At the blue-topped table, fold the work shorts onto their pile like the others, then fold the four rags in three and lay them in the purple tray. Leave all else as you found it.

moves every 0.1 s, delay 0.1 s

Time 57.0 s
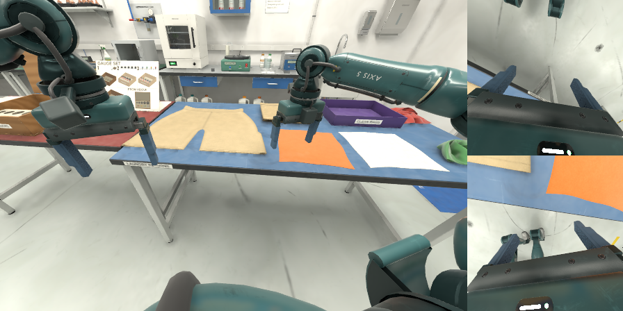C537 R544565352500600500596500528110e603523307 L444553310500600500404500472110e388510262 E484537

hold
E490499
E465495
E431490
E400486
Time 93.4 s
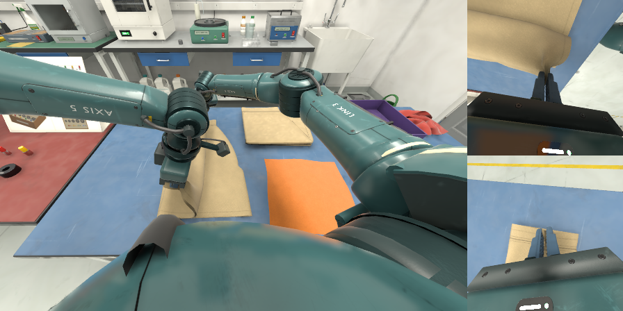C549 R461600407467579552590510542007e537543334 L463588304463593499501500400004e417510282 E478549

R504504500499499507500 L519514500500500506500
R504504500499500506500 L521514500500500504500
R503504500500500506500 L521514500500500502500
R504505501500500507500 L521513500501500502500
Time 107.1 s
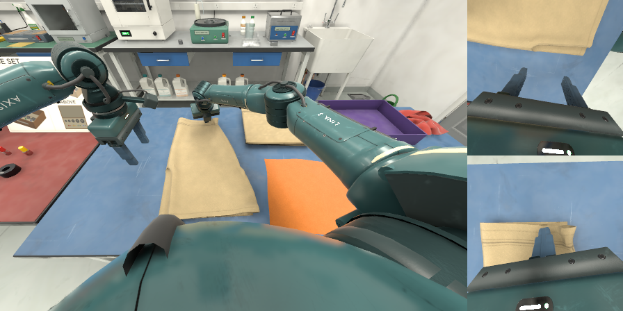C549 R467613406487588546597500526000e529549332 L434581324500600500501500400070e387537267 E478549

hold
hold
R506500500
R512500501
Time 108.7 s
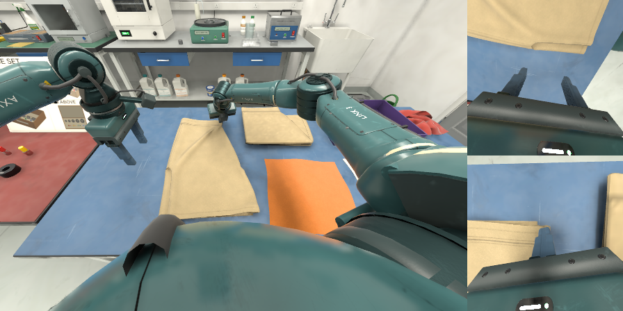C549 R485612406487587547597500526000e548546335 L433581324500600500501500400070e387537266 E478549

R517468486
R517470480499500500529
R517471477
R517473478e528481495
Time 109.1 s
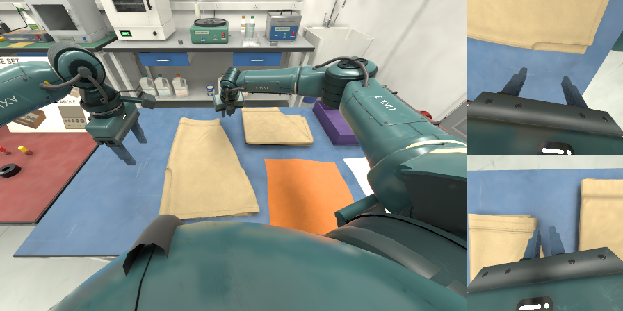C549 R493599399487588546596500526023e560538335 L433581324500600500501500400070e387537266 E478549

R511483486
hold
hold
hold
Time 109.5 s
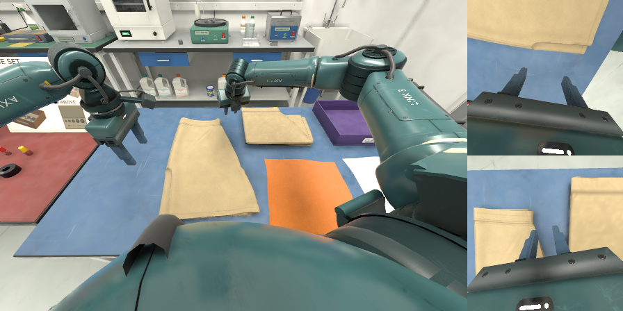C549 R496593395487588546596500526030e568533334 L433581324500600500501500400070e387537266 E478549

hold
hold
B500499497
B500493487
B499485473
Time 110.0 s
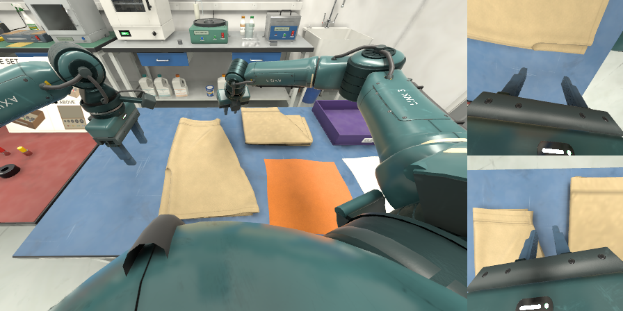C549 R496593395487588546596500526030e568533334 L434581324500600500501500400070e387537266 E478549

B498478460
B497473449
B497469442
B496467439
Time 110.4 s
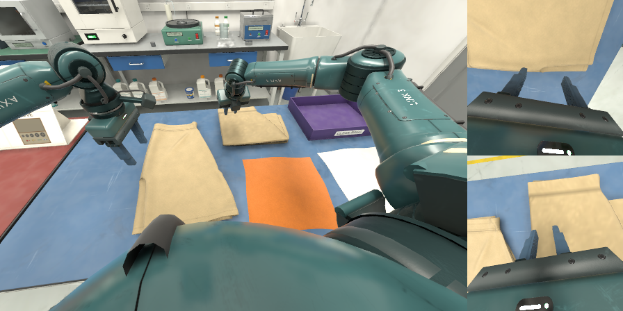C549 R496593395487588546596500526030e564533335 L434581324500600500501500400070e385537263 E478549

B496468440
B497470444
B498474452
B498480463
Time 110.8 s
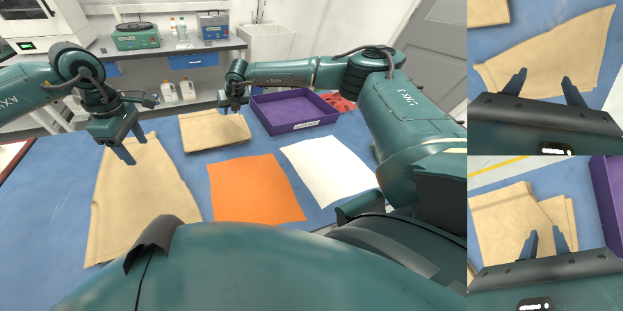C549 R496593395487588546596500526030e565533334 L433581324500600500501500400070e385537264 E478549

B499488476
B499495490
hold
hold
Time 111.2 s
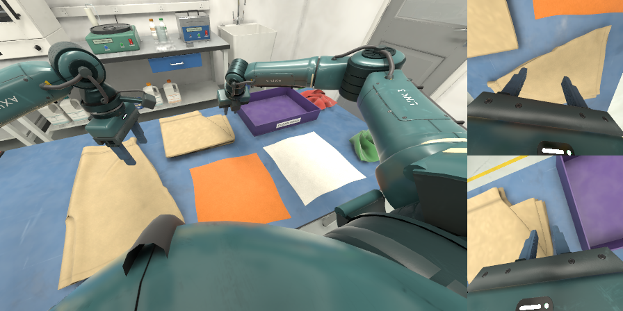C549 R496593395487588546596501526030e568533334 L433581324500600500501500400070e387537266 E478549

hold
hold
R500500500 E503500
E519500
E546500
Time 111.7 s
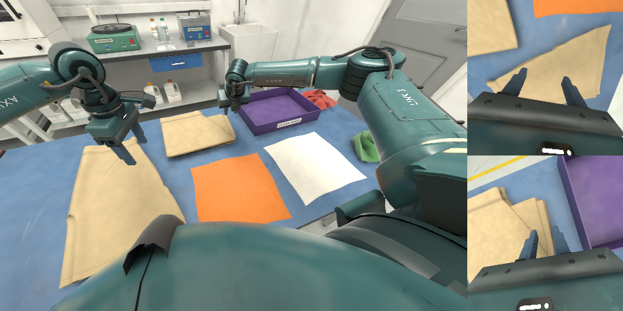C549 R497593395487588546597500526030e568533334 L434581324500600500501500400070e387537266 E478549

E572500
E581500
E566500
hold
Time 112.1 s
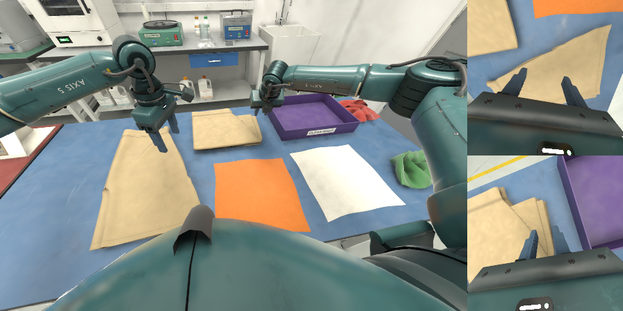C549 R535593391499588548600500502030e591533314 L457581337500600500477500403070e398537292 E492549

hold
hold
hold
hold
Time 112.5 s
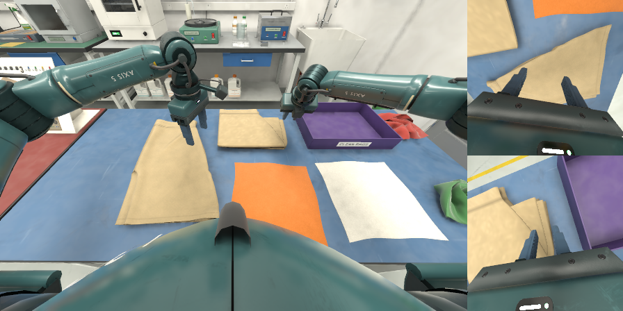C549 R556593385505588548599500489030e601533302 L472581342500600500465500407070e407537306 E500549

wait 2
R490499495498506502503 L492501500500498500500
R480498490496512504505 L485502500500497499500
R474497488496515505500 L481503500500496499500
R475497488496515505503 L481503501500496499500
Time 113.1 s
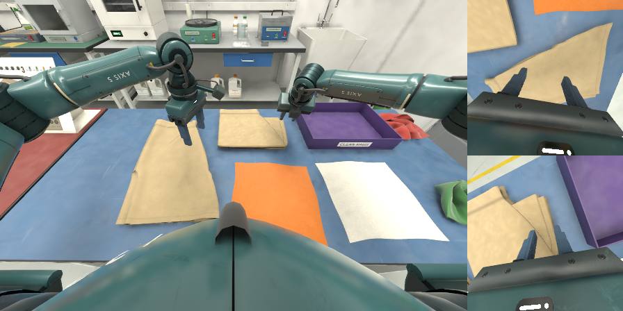C549 R553593382507589545598503480035e598533303 L469581342500600500466500406070e405537304 E500549

R476497488496515505500 L482503501500496499500
R475497488495514505500 L481502500500497499500
R474497488495514505500 L481502500499497499500
R475498488496515505505 L482503500499496499497
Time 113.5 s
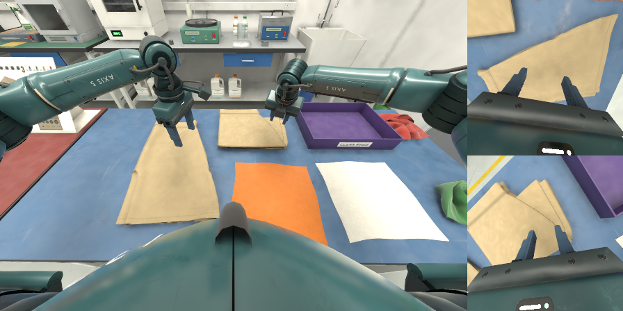C549 R542592377509592537591508459038e592532307 L461582342502600500472501404070e399538300 E500549

R476498488496515505500 L482503501500496499500
R476498488495515506503 L481503501500496499500
R475497488495514506500 L481503500500496499500
R475498488495514505500 L482503500500496499500
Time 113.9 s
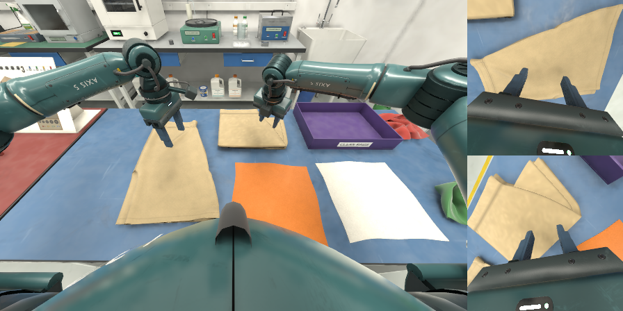C549 R532590372509595529579511440046e585532310 L453584342503600500477500403067e393539296 E500549

R475497488496515505500 L482502500500497499500
R476497488496515505505 L482502500500497499500
R476497488496514505500 L482503500500496499500
R475498488495514505500 L481503501499496499500
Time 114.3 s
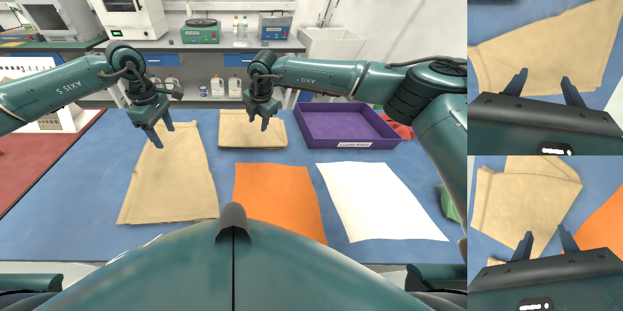C549 R521589367507598521563512423051e578532312 L445585342505600500482501402067e388540292 E500549

R475498488495515505503 L481503501499496499500
R476498488496515505505 L481503500500496499500
R476497488496515505500 L482503500500496499500
R475497488496514505503 L482502500500497499500
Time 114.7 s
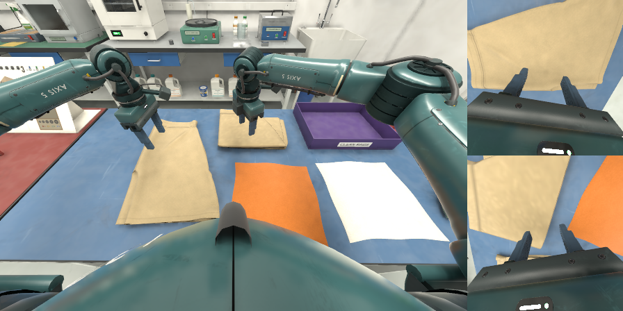C549 R511588362503599513544510411056e571532313 L437586342507600500488500401067e384541287 E500549

R475498488495514505500 L482503501500497499500
R475498488495515506500 L482503500500496499497
R475497487496515506500 L482503500500496499500
R476497488496514505505 L481502500500496499500
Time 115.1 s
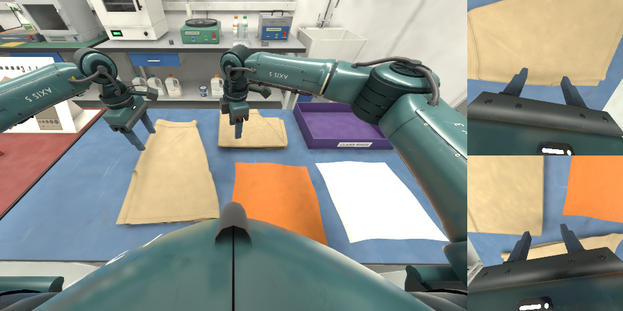C549 R500587356498600506523506403059e565533314 L430587342508600500493500400065e381541283 E500549

R475497488496514505500 L481502501499496499500
R475499488496514505500 L482504501499497499500
R473508487497509504500 L487510500500498499500
R472518487499503503500e485507500 L491516500500499498500
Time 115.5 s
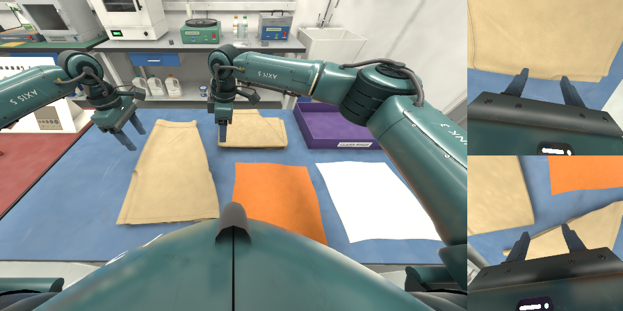C549 R489586351491600501502501400064e560534315 L422588342510599500499500400064e378542279 E500549

R471524486500500503500 L493520500500500498500
R471524486 L493520500500500498500
R471523486500499502500 L493519500500500498500
R473521488500500502500 L493518500500500498500
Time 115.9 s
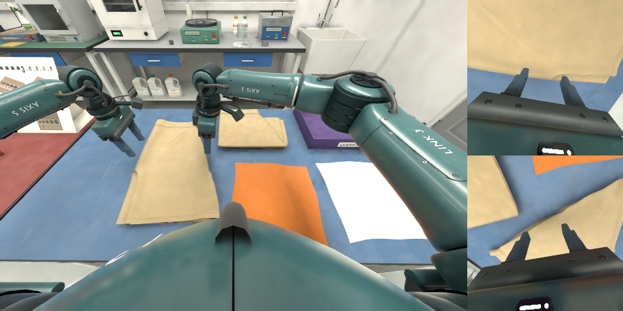C549 R477595345487599500499500400064e552538315 L418596342513599500499500400064e376544276 E500549

R483513493501500502500 L496511500
R494505497 L499504500
hold
hold
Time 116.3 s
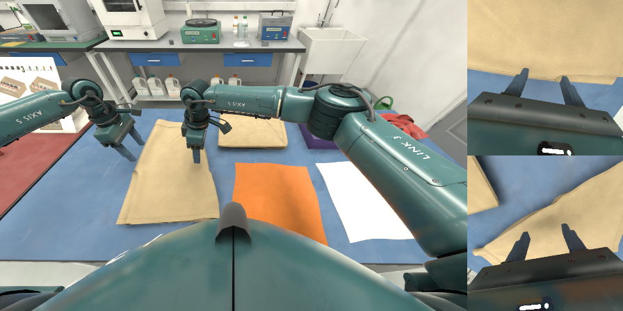C549 R470601342485599500499500400064e547542314 L416601342515599500499500400064e376546275 E500549

R499511502500500500503 L500511500500500500503
R499522503500500500506 L499521500500500500506
R499527504 L499527501
R498525504 L499526501e501503501
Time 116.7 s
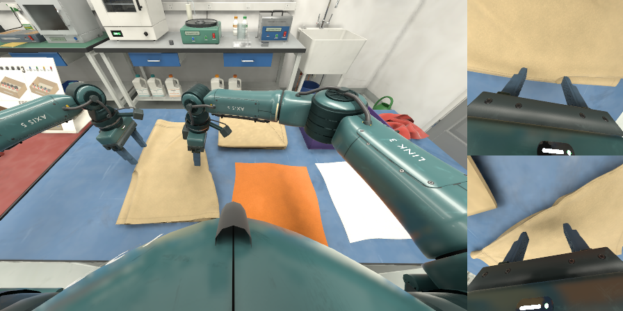C549 R470606343485599500499500400070e546544314 L416605342515599500499500400070e376547275 E500549

R499522502 L500523500e501503501
R500517501 L500518500
R500511500 L500512499
R500506500 L499506500
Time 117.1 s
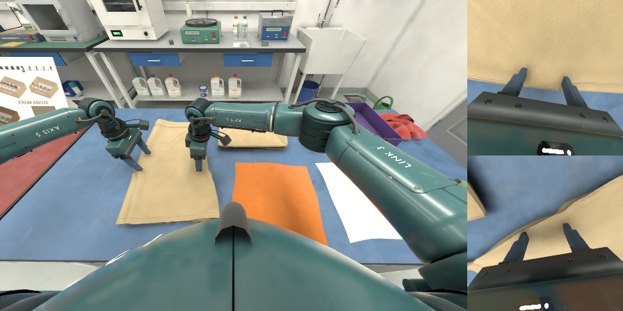C549 R469615344485599500499500400070e545549313 L416615342515599499499500400070e377549276 E500549

R500505500 L499504500
R500506500 L500505500
hold
hold
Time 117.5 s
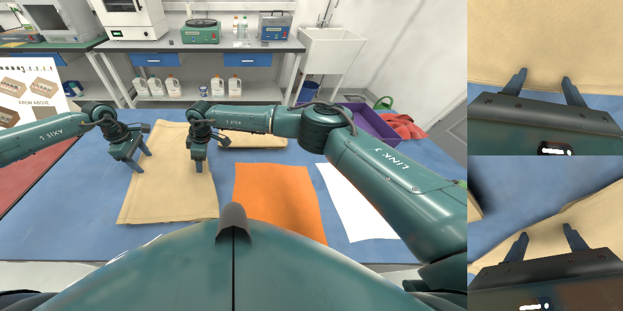C549 R469616344485599500499500400070e544550313 L416617342514599500499500400070e377550276 E500549

R500506500
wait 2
R500505500
L500503501
R500504500
L499503500
R500504500500500500496 L499504500500500499496
hold
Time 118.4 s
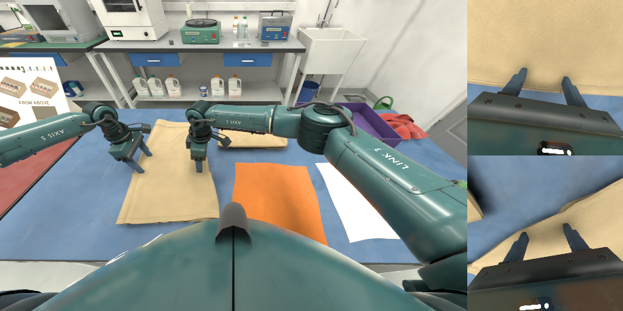C549 R469616344485599500499500400070e544550313 L416617342514599500500500400070e377550276 E500549

R500504500501500500497 L500503500500500500496
hold
hold
R500504501500500500500
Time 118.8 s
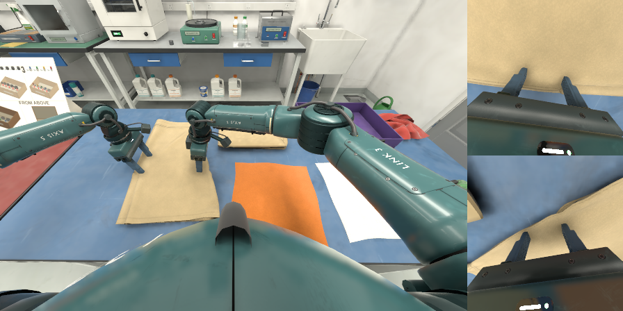C549 R469616344485599500499500400064e544550313 L416617342515599500500500400069e377550276 E500549

L499503500500500500497
hold
R500504501501500500497 L499503500500500500497
hold
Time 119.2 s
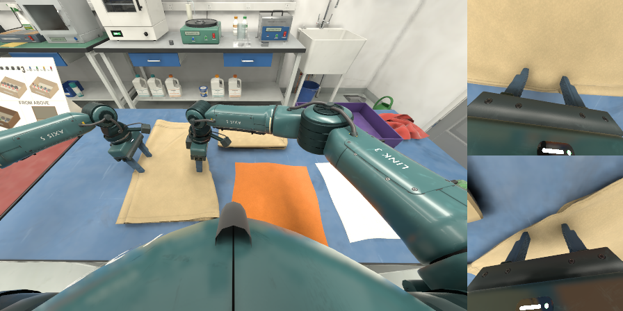C549 R469616344485599500499499400064e544550313 L416617342515599500500500400063e377550276 E500549

R501504501500500500497
hold
hold
R500504501501500499497 L500503500500500500495
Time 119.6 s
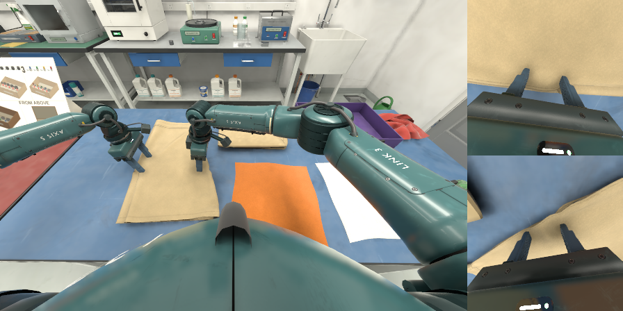C549 R469616344484599499500499400059e544550313 L416617342515599500500500400061e377550276 E500549

hold
hold
hold
R501504501500500500495 L499503500500500500495
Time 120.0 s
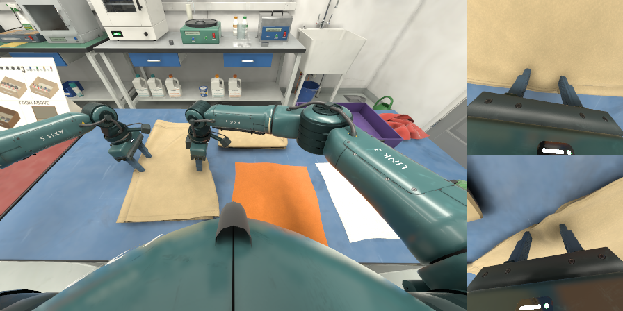C549 R469616344485599500500500400057e544550313 L416617342515599500500500400056e377550276 E500549

hold
L500503500500500500497
hold
R501504501501500500495 L499503500500500500497
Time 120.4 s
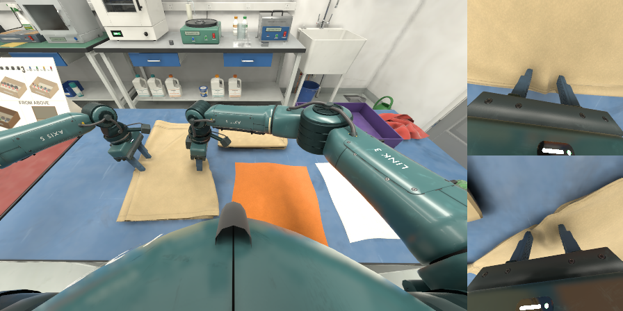C549 R469616344485599499500499400052e544550313 L416617342515599500500500400049e377550276 E500549

hold
R501504501500500500497
hold
hold
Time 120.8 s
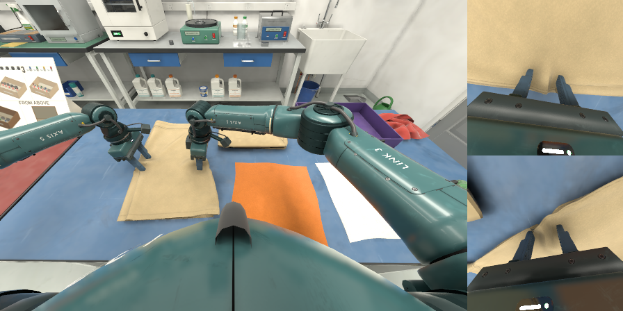C549 R469616344485599500500500400045e544550313 L416617342515599500500500400047e377550276 E500549

hold
R500504501501501499497 L500503500500500500495
hold
R501504501500500500500
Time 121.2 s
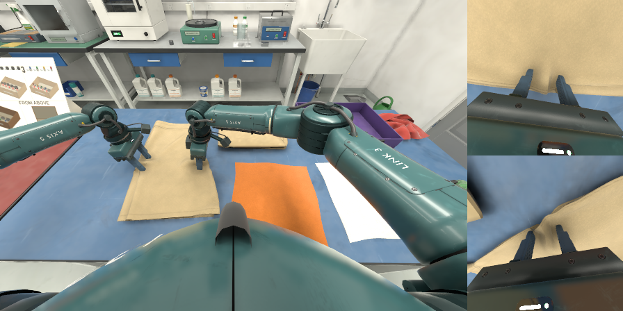C549 R469616344485599500499500400043e544550313 L416617342515599500499501400043e377550276 E500549

R501504501500500500497
R501504501500500500494 L499503500499500500495
hold
L499503501500500500497
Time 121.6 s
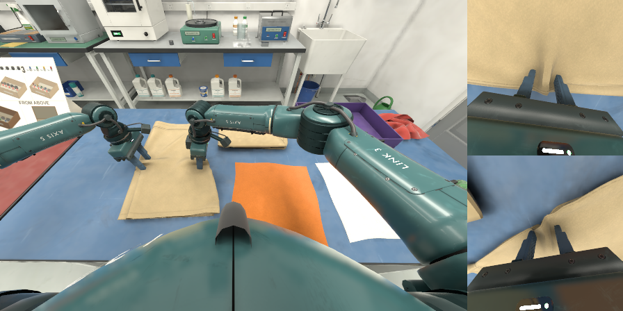C549 R469616344485599500500500400038e544550313 L416617342515599500499500400038e377550276 E500549

hold
R500504501500500500495 L499503500500500500497
hold
hold
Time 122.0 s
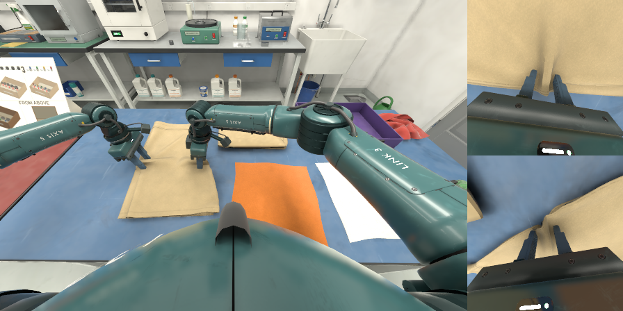C549 R469616344485599500500499400033e544550313 L416617343515599500499500400033e377550276 E500549

hold
R501504501501500500495 L500503500500500500494
hold
hold
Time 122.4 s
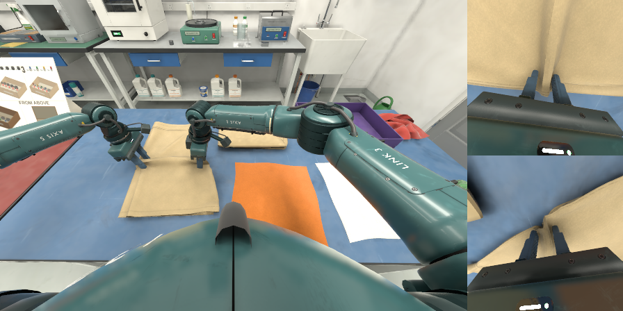C549 R469616344484599500500500400029e544550313 L416617343515599500499501400028e377550276 E500549

hold
R501504501500500499494 L499503500499500500495
hold
hold
hold
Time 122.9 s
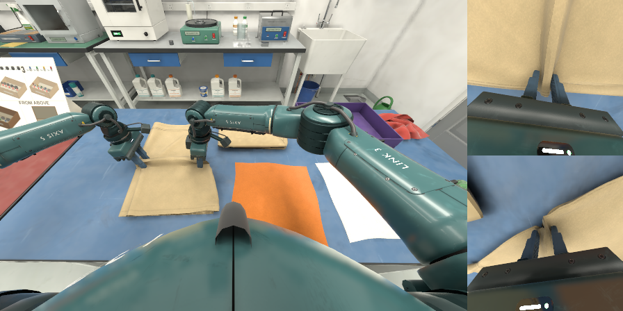C549 R469616344485599500500500400025e544550313 L416617343515599500499500400024e377550276 E500549

R501504501500500500494 L500504500500500500495
hold
hold
hold
R501504500500501500494 L499503500500500500494
